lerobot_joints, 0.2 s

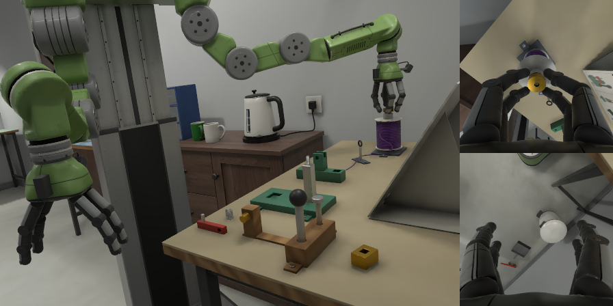R joints 17 -22 79 53 125 141 52, 461 -314 80, 0 0 -100, 57 82 0, 126, tips 18 -74 147, 18 74 147, -18 74 147, -18 -74 147. L joints 60 41 45 14 45 -126 142, 380 704 151, 0 0 -100, 92 -40 0, 21, tips 19 18 146, 18 -18 146, -18 -19 146, -18 19 146. Torso joints 695. Base. Camera 1053 -365 322, -82 52 -22, 55 82 -12
{"right_j1.pos": 17.4, "right_j2.pos": -22.1, "right_j3.pos": 78.7, "right_j4.pos": 53.2, "right_j5.pos": 125.3, "right_j6.pos": 141.2, "right_j7.pos": 52.4, "right_grip.pos": 100, "right_thumb_x.pos": 18.4, "right_thumb_y.pos": -73.8, "right_thumb_z.pos": 146.7, "right_index_x.pos": 18.4, "right_index_y.pos": 73.7, "right_index_z.pos": 146.7, "right_middle_x.pos": -18.4, "right_middle_y.pos": 73.7, "right_middle_z.pos": 146.7, "right_ring_x.pos": -18.4, "right_ring_y.pos": -73.7, "right_ring_z.pos": 146.7, "left_j1.pos": 59.5, "left_j2.pos": 41.4, "left_j3.pos": 45.5, "left_j4.pos": 14.1, "left_j5.pos": 44.8, "left_j6.pos": -126.2, "left_j7.pos": 141.8, "left_grip.pos": 16, "left_thumb_x.pos": 18.5, "left_thumb_y.pos": 18.3, "left_thumb_z.pos": 146.5, "left_index_x.pos": 18.4, "left_index_y.pos": -18.3, "left_index_z.pos": 146.2, "left_middle_x.pos": -18.4, "left_middle_y.pos": -19.0, "left_middle_z.pos": 146.3, "left_ring_x.pos": -18.4, "left_ring_y.pos": 18.6, "left_ring_z.pos": 146.3, "t1.pos": 694.9, "forward.pos": 0.0, "left.pos": 0.0, "turn_left.pos": 0.0}

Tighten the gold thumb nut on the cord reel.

{"right_j1.pos": 17.4, "right_j2.pos": -22.2, "right_j3.pos": 78.9, "right_j4.pos": 53.1, "right_j5.pos": 125.2, "right_j6.pos": 141.4, "right_j7.pos": 52.3, "right_grip.pos": 100, "right_thumb_x.pos": 18.4, "right_thumb_y.pos": -73.8, "right_thumb_z.pos": 146.7, "right_index_x.pos": 18.4, "right_index_y.pos": 73.6, "right_index_z.pos": 146.7, "right_middle_x.pos": -18.4, "right_middle_y.pos": 73.6, "right_middle_z.pos": 146.7, "right_ring_x.pos": -18.4, "right_ring_y.pos": -73.6, "right_ring_z.pos": 146.7, "left_j1.pos": 59.5, "left_j2.pos": 41.0, "left_j3.pos": 45.9, "left_j4.pos": 14.3, "left_j5.pos": 44.7, "left_j6.pos": -126.4, "left_j7.pos": 162.9, "left_grip.pos": 16, "left_thumb_x.pos": 18.3, "left_thumb_y.pos": 19.0, "left_thumb_z.pos": 146.5, "left_index_x.pos": 18.4, "left_index_y.pos": -18.6, "left_index_z.pos": 146.2, "left_middle_x.pos": -18.4, "left_middle_y.pos": -19.3, "left_middle_z.pos": 146.3, "left_ring_x.pos": -18.4, "left_ring_y.pos": 18.9, "left_ring_z.pos": 146.3, "t1.pos": 693.8, "forward.pos": -0.2, "left.pos": 0.0, "turn_left.pos": 0.0}
